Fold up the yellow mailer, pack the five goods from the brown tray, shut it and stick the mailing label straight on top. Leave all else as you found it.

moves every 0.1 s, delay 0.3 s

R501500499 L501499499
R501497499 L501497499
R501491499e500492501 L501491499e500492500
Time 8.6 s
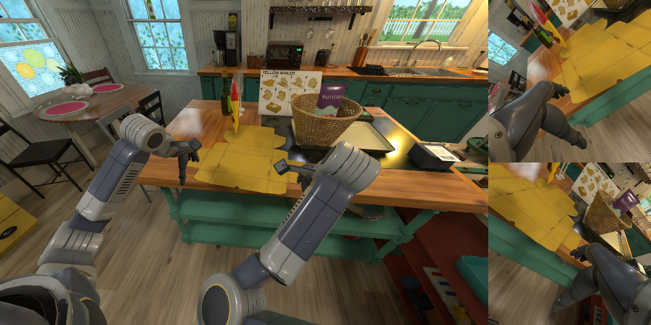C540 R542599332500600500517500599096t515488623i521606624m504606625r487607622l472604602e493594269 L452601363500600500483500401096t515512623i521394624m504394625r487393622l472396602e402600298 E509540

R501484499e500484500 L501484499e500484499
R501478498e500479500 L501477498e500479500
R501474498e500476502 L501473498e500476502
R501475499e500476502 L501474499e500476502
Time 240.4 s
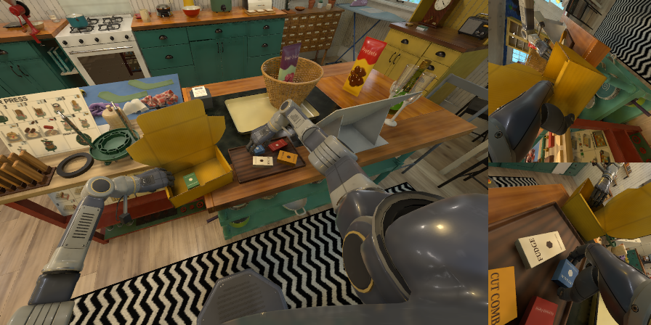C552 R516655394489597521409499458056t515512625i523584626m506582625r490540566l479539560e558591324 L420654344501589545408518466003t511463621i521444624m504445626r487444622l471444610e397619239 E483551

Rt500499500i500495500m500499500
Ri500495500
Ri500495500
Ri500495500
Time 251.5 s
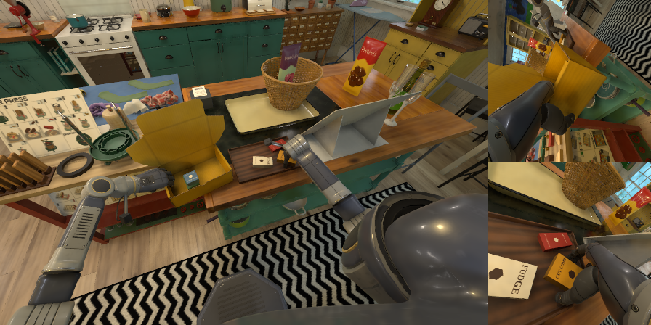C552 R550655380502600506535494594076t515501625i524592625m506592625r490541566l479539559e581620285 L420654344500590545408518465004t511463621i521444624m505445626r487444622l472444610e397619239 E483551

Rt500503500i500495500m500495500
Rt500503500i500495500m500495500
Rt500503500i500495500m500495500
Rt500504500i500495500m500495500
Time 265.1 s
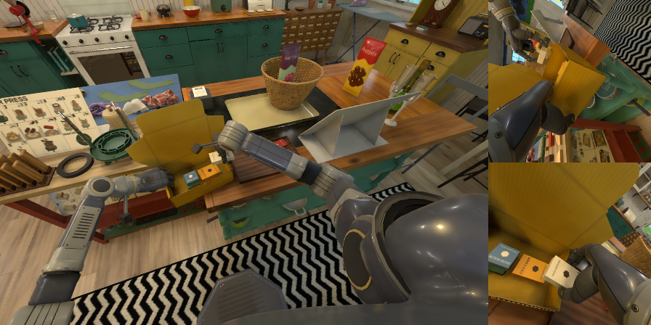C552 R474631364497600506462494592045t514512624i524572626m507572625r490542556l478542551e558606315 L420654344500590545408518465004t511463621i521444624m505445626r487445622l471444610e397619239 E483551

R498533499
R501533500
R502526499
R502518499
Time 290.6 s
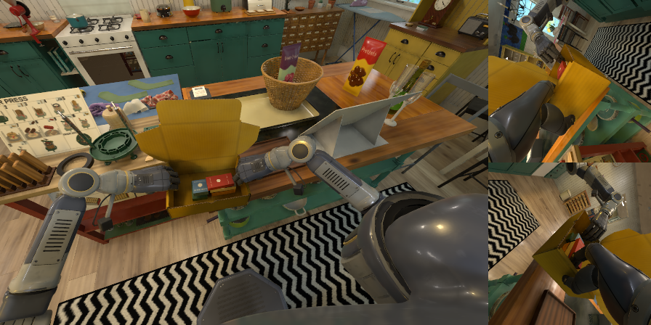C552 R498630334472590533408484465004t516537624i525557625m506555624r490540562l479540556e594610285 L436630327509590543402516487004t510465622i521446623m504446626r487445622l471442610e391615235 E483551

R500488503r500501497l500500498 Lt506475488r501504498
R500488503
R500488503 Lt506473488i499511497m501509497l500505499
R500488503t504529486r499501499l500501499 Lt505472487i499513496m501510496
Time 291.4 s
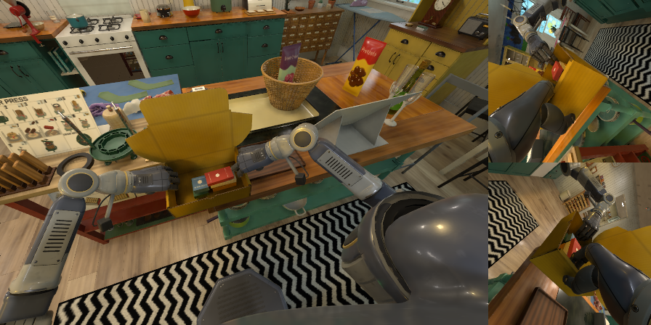C552 R498621338472590533408484465004t514538623i524556625m504557625r490541557l479541552e595604292 L437629327511590543402518488003t512463622i521444624m505446627r487446621l471446610e392615235 E483551

hold
hold
R501495499e501492503 L499495499e497492501
R501486499e501483503 L499487499m501511495r500502499l501502500e497484501
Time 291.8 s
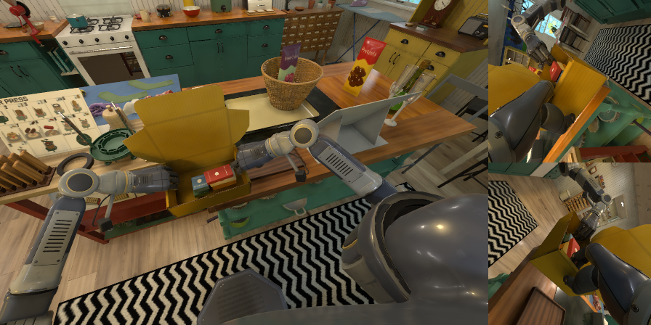C552 R498620338472590533408484465004t513538623i523556625m502557625r490542556l478542551e595604292 L437629327511590543402518488003t512464622i519444625m504446627r487446621l470447609e392615235 E483551

R501480498t506528487i497483492m503484491r500501499e501478502 L499481498e498478501
R502479498e500477501 L500479498e498477501
R502483499e500480501 L500483498e498480501
R501490500e500488501 L499491499e499488501
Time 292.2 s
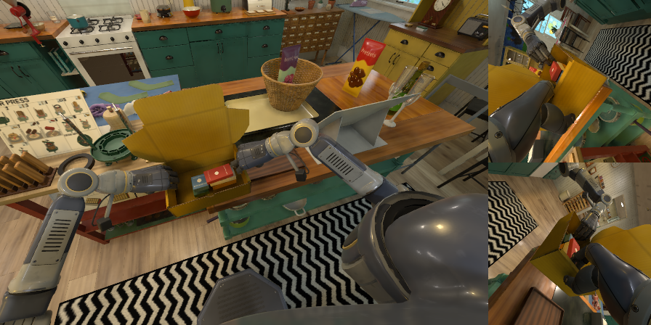C552 R498619338472590533408484465004t513538623i523556625m502557625r490542556l478542551e595602293 L437629327511590543402518488003t512463622i519444625m504446627r487446621l471447610e391613235 E483551

Rm505483491 Le499495502
Lt503472487i501515494r501501500l500503499
hold
hold
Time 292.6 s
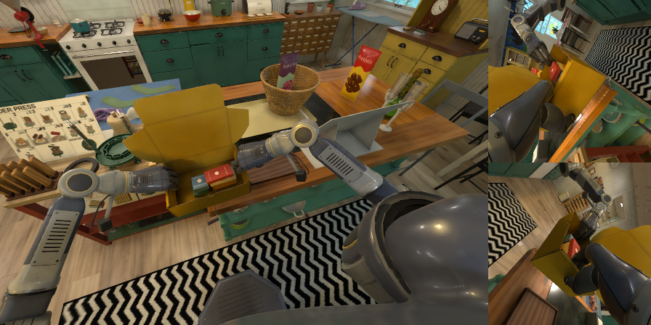C551 R498620338472590533408484465004t511538623i520556625m500557625r490543556l478542551e595604293 L437629327511589543402518488003t512463622i519444625m505446627r487446621l471447610e391615235 E483551

Rt506527488m505482490 L500500498
E510499
E533496
Rm503483491 Li497516493l501503499 E557493
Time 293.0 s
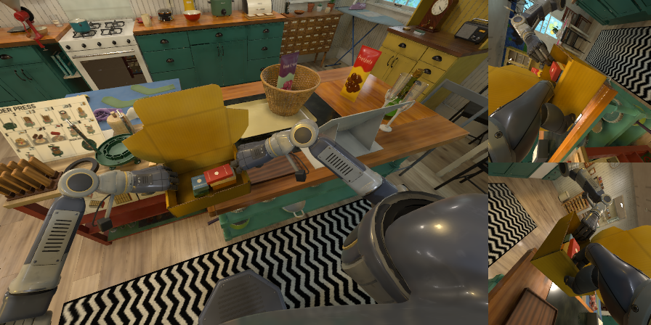C552 R498620338472590533408484465004t511538623i520556625m500557625r490543556l478542551e595603293 L437629327511590543402518488003t513464622i522444625m505447627r488446621l471448610e392615235 E483551

E565492
E551494
R501500498m501485491
hold
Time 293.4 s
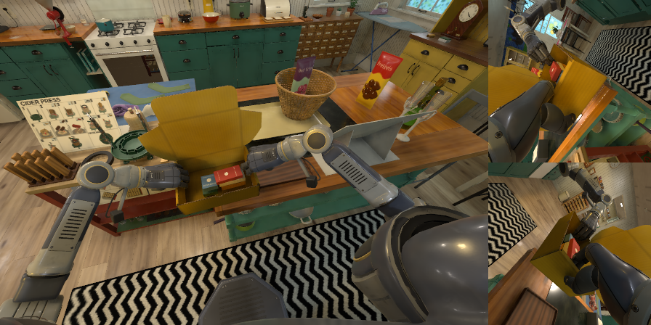C550 R514620336478590537403484480004t512538623i520556625m504557625r490543556l478542551e603604277 L452630335518590541402518503003t512464622i520444625m505447627r488446621l471448610e393615251 E492550

hold
Rt504527488m498486493
hold
hold
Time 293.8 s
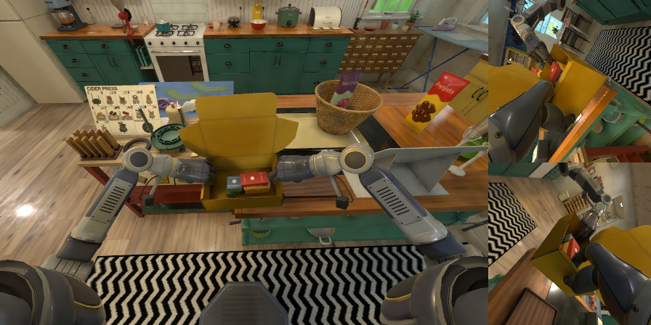C550 R528620333483590540402484493004t513538623i520556625m508557625r490543556l478542551e608604262 L467630340523590538403518516003t512464622i519445625m505447627r488446621l471447610e397616264 E500549

hold
Lt502471487i501515494 B501502503
B503508512
B505515522
B508522532
B510529541
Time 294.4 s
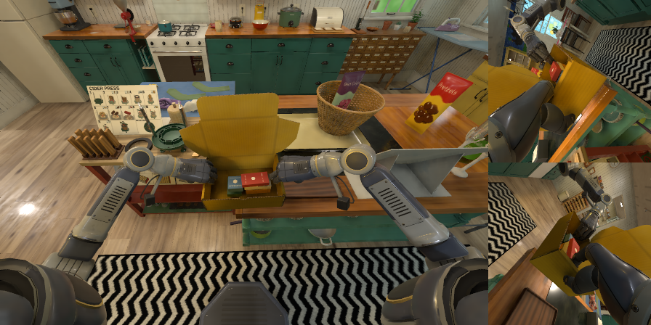C549 R528620333483590540401484494004t513538623i520556625m508557625r490543556l478542551e608604261 L467630340523590538403518517003t512464622i519445625m505447627r488446621l471447610e397616265 E500549

B512535550
B513539558
B515543564
Rt505527488m497485492 B516547569
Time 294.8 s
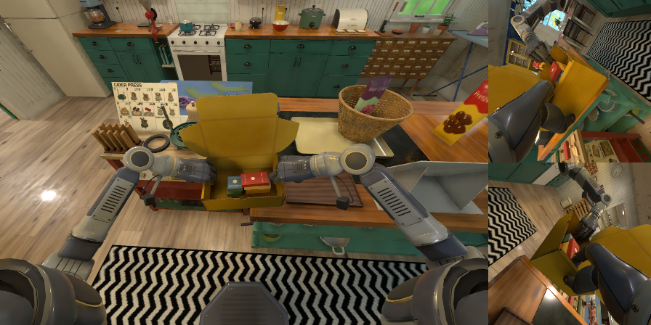C549 R528620333483590540402484494004t513538623i520556625m508557625r490543556l478542551e607604262 L466630340523590538403518516003t512464623i520444625m505446628r488446621l471447610e396616265 E500549

Lt502471486i500516493m500512494r499500500l502503499 B516550573
B516552576
B516553578
B517553577
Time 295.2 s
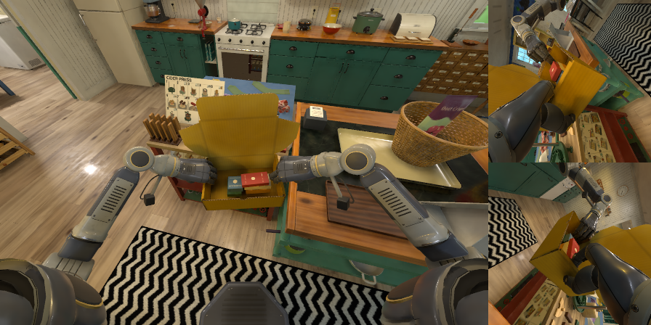C550 R528620333483590540402484494004t513538623i520556625m507557625r490543556l478542551e603604265 L467630340523590538403518516003t512464623i520444625m505446628r488446621l471447610e392616263 E500549

B517552575
B516550572
B514546568
B513542562
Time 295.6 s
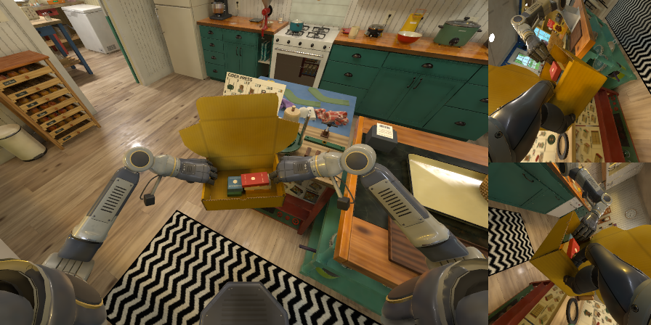C550 R529620332483590540401484493004t513538623i520556625m507557625r490543556l478542551e608604260 L467630340523590538403518516003t512464623i522444625m504447627r487446622l472447610e397616264 E500549

B513537555
B511532547
B509526538
B507519528
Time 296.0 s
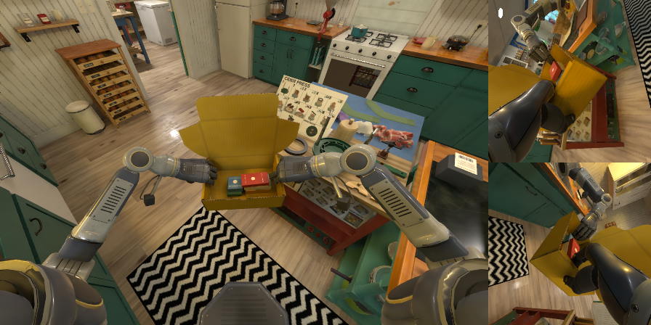C550 R529620332483590540401484493004t513538623i520556625m507557625r490543556l478542551e609604260 L467630340523590538403518516003t512464623i522444625m504447627r487446622l472447610e398616264 E500549

Lt501471486i497517492m501512494l501502499 B505512518
B502506509
B502502503
Li502516493 B506501502
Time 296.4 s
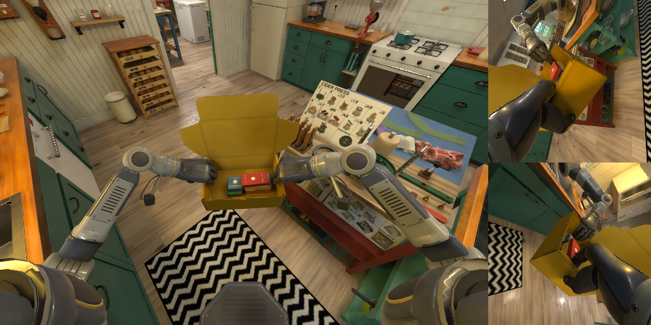C550 R529620332483590540401485493004t513538623i520556625m507557625r490543556l478542551e609604261 L467630340523589538403518516003t512464623i522444625m504447627r487446622l472447610e398616264 E500549

Rt506526488i500482492m498484491 B512503504
B517505506
B521507508
Rt504527488i496485493m504487493 B526509510
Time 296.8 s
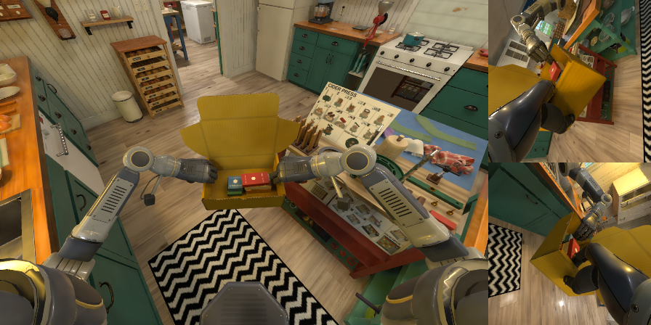C549 R529620333483590540401484494004t513538623i520556625m507557625r490543556l478542551e608604262 L467630340523589538403518516003t511464622i518444625m504446628r487446622l471447610e397616266 E500549

B530511512
Lt500471486i498517492l500502499 B534512513
Rt503526488i497483492m502485492 B538513515
B542514517
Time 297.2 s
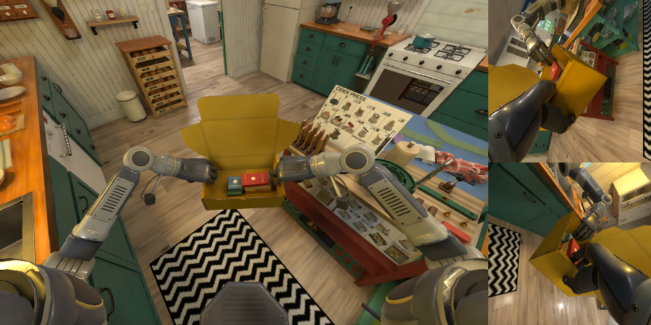C549 R528620333483590540401484493004t515537624i524556625m502557625r490543556l478542551e607604264 L467630341523590538403518516003t512464623i522444625m505446628r487446622l472447610e396616267 E500549

B546516518
B549517519
B551518520
B553518521
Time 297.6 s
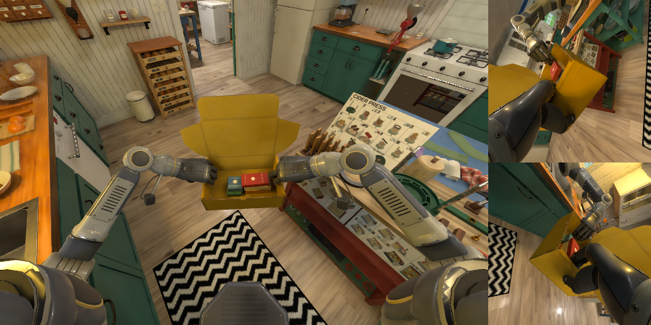C549 R528620333483590540401484493004t515538624i523556625m503557625r490543556l478542551e607604265 L467630341523590538403518516003t512464623i523445625m505446627r487446622l472446610e395616268 E500549

Rt502526488 B555519522
B557520523
B558521523
B558521523
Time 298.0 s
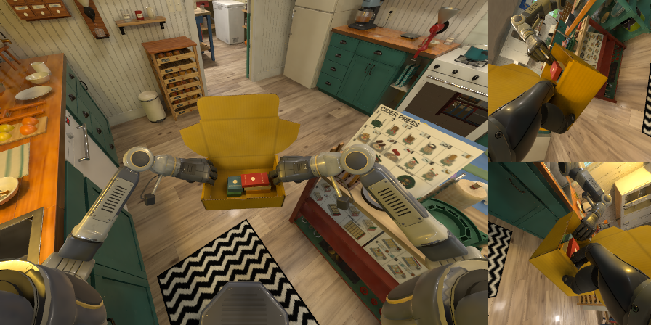C550 R528620333483590540401484493004t515538624i524556625m503557625r490543556l478542551e607604266 L467630340523590538403518516003t512464623i523445625m505446627r487446622l472446610e396616267 E500549

Rt501525488 Lt500471485i497518491r501500501l501501500 B558520523
B559520523
Lt501472486r501505498l502501500 B558520523
Li491519490r501506497l502502499 B556520523
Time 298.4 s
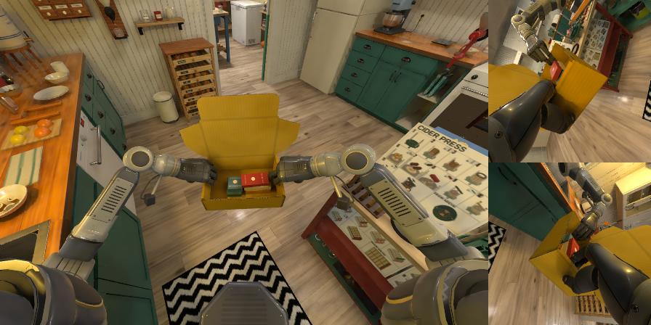C550 R528620333483590540401484493004t515538624i524556625m503557625r490543556l478542551e608604261 L467630340523590538403518516003t512464623i523445625m505446627r487446622l472446610e397616265 E500549

B555519522
Lt500470485r500503499l501501499 B553519521
Li499517493l501500500 B551518520
Li501515494l500499500 B548517519
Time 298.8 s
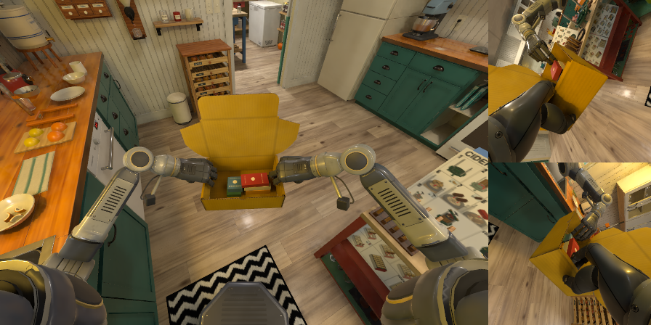C550 R528620333483590540401484493004t515538623i524556625m503557625r490543556l478542551e608604261 L467630340523590538403518515003t513464623i527445625m505447627r488447622l473446610e397616264 E500549

Rt500525489i496482492m502484491 B545515518
Li499517492 B541514517
B537513515
Rt503526489i500482491m496486492 Lt501472486l500502499 B534511513
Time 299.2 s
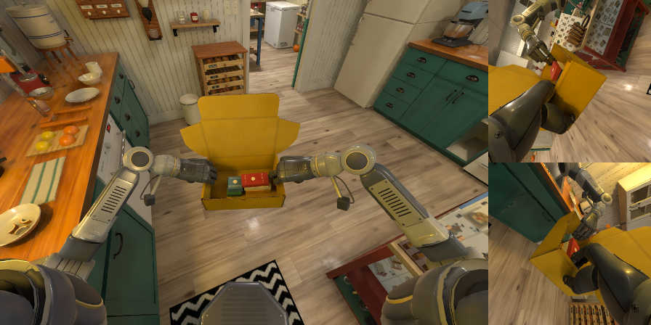C550 R529620333483590540401484494004t515538623i523556625m504557625r490543556l478542551e607604264 L467630340523590538403518516003t512464622i521444625m505447628r487447622l473445610e396616266 E500549

Li495519491 B530510511
B525509510
Lt500471486i495520490l501501500 B520507508
Rt506526489i502481491 Li496519491r501502499l502501500 B515505506
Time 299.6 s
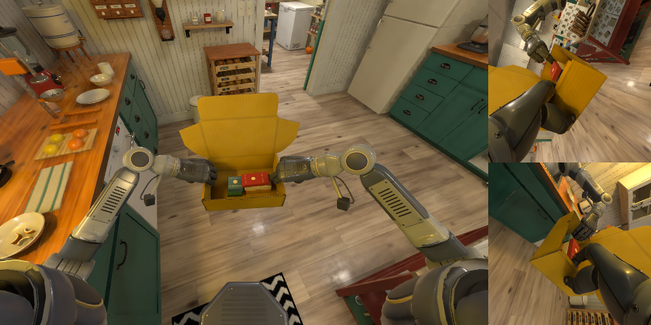C550 R529620332483590540401484494004t511537624i518555625m507556625r490543556l478542551e608604263 L467630340523589538403518516003t513464622i525445625m505447627r487447622l473446609e397616265 E500549

B510503504
B505502502
Ri494487494 Li493521489 B502500501
Rt500528487m499487493 Li491522488 B503499499
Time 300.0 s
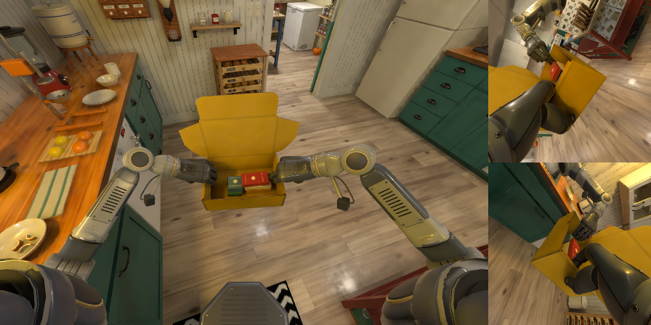C550 R529620332483590540401484494004t512537624i523555625m506556625r490543556l478542551e609604261 L467630340523590538403518516003t513464622i525445625m505447627r488447622l473446609e397616264 E500549

B507499496
R503500499500500500500t501527488i495484492 Lt500471486i499518492r500502500 B511499494
B515499492
Li497519490m500512493 B519499490
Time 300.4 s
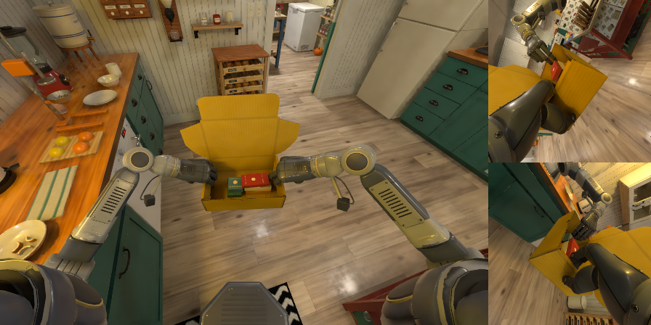C550 R529620332483590540401484494004t515537624i525555625m506556625r490543556l478542551e609604261 L467630340523589538403518516003t512464622i521445625m505447627r488447622l473446609e398616264 E500549

Rt503526489i498482492 Li491523487r500503499 B523499488
Li493522488m501512493 B527499486
Ri500481491 Li500516493m502515492 B531498484
Ri503480491 B535498482
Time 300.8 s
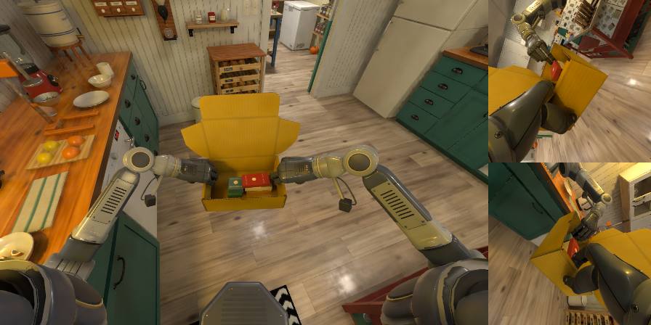C550 R531620330484590539401485494004t513538624i521556625m505557625r490543556l478542551e613604255 L469630338523590538403519515003t514464623i527445625m504447627r488447622l474446609e401615260 E500549

Lt501471486i500517492m499511495l500501499 B538498481
Rt501527488i495485493 B540497480
R503500498 Li498518491 B543497478
Li494522488m500512493l501500500 B545496475
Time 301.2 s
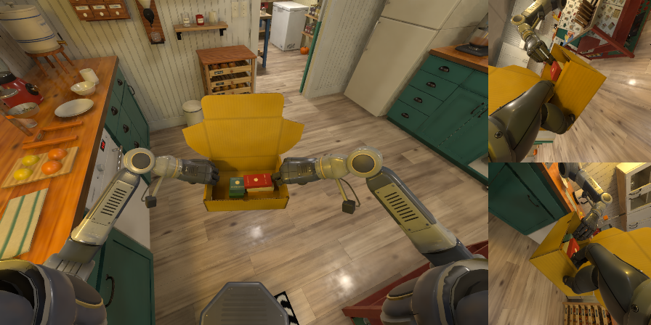C550 R531619330483590540401484494004t514537624i525555625m505556625r490543556l478542551e612604256 L470629337523589539403518516003t511464622i520445625m507447627r487447623l473446609e400615262 E500549

Ri498483492 B548496474
B550496475
Li499518492m499512494l499500500 B552496474
Ri495485493 Li500516493 B554496473
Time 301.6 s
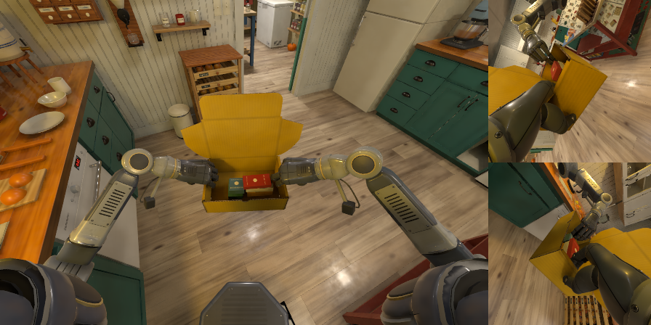C551 R529620327483590539402484494004t513537624i522555625m505556625r490543556l478542551e609603251 L468629334522590538403518516003t512464622i523445625m505447627r487447623l474445609e397615258 E500549

Li499518492m500513493 B556496471
Lt502471486i497520490m501515492 B557496470
Rt502527488i496484492m500487493 Li501516493l500501500 B557496470
Li502515494m499513493 B558495470
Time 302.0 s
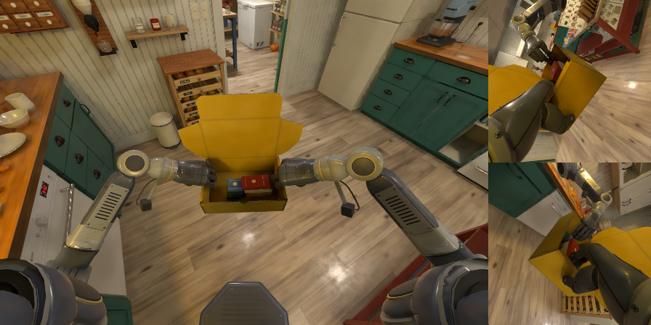C550 R529619327483590540401484494004t514537624i525555625m505556625r490543556l478542551e611603254 L467629334523589539403518516003t510463622i521444625m504446628r487446623l473445609e398615260 E500549

B560495470
Li500517492m500514492 B561495469
Lm502516491 B560495469
Li502516493m503517490l500501500 B559495470
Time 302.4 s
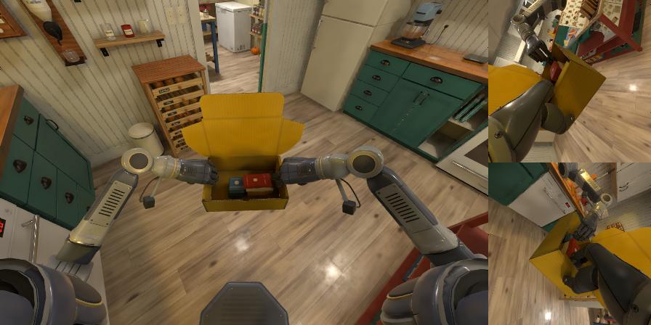C550 R532619330484590540401485494004t514537624i525555625m505556625r490543556l478542551e614603257 L470629337523589538403518516003t510463622i519444625m504446627r487446623l472445610e402614267 E500549

Li504514494l499501500 B558495470
Li503515494m501515492 B557495470
Li500518492l499502500 B556495470
B555496472
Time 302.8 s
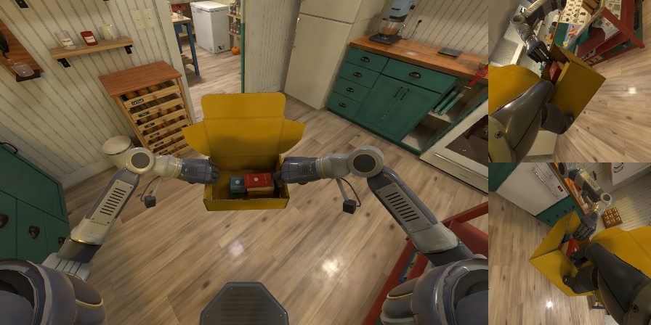C550 R531619329483590540401484494004t514537624i525555625m505556625r490543556l478542551e612603254 L470629337523590538403518516003t509463622i517444624m504446627r487446623l472445610e400614261 E500549

B554497473
Li497520490l501503499 B553497473
Ri494483492 B550496474
R504498496 B548496475
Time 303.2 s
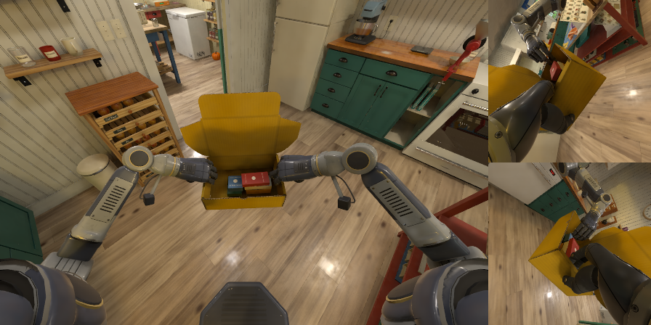C550 R528619333483590540401484494004t514537624i525555625m505556625r490543556l478542551e609603263 L467629340523590538403518516003t511463622i523444625m504446627r487446623l471446610e397614269 E500549

B545497476
Rt504527488i502480491 B542497478
Lt502471486l502502500 B540497480
B537497482
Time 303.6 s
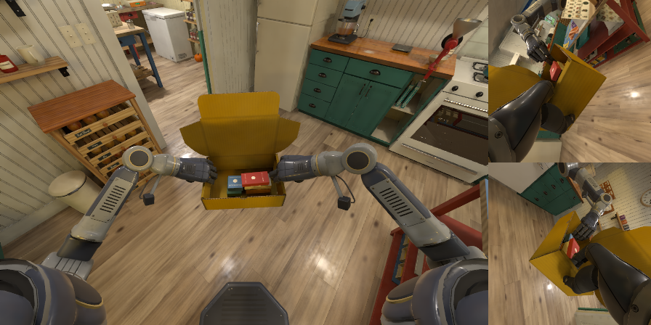C550 R528619333483590540401484494004t512537624i517556624m505556625r490543556l478542551e609603263 L467629340523590538403518516003t511464622i522444625m504447627r487447623l471446610e397614268 E500549

B533498483
B530498484
B527498486
B523499488
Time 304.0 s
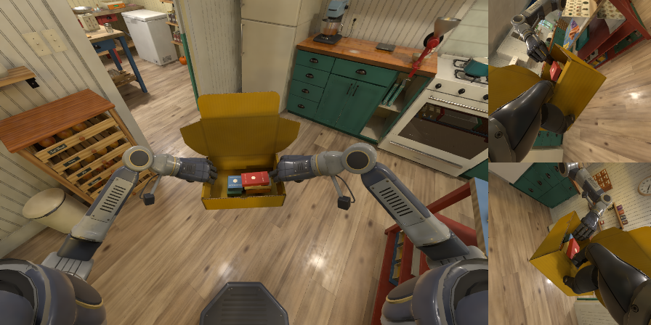C550 R529619333483590540401484494004t513537624i519555625m505556625r490543556l478542551e609602261 L467629340523590538403518516003t511464622i522445625m504446627r487447623l472446610e397614264 E500549

B519499490
B515499492
B511499495
Rt502527488i500481491m500487494 B507500496
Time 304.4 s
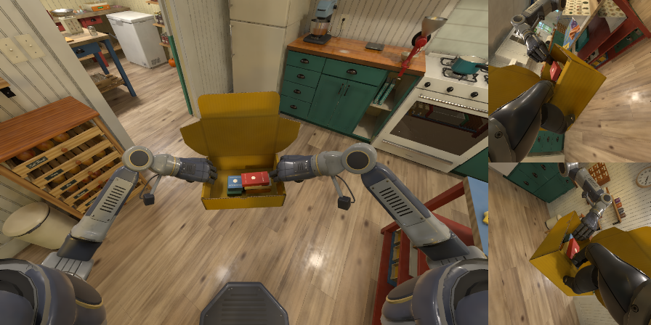C550 R528619332483590540401484494004t513537624i519555625m505556625r490543556l478542551e609602261 L467629340523590538403518516003t511464622i522445625m504447627r487447623l472446610e397614266 E500549

B504500498
B502500499
Ri495484493 B504499499
B508499497
